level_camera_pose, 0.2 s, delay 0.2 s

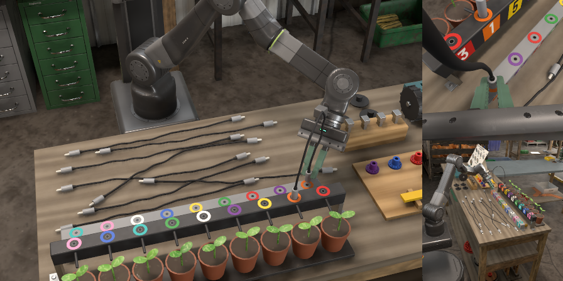R 226 978 938, -34 75 -57, -87 -1 50, 13. Base. Camera 1056, -1 68 73, 100 1 0
R557745485466575443413499550013 B500500500

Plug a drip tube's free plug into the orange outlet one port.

R556748485466575443413499550000
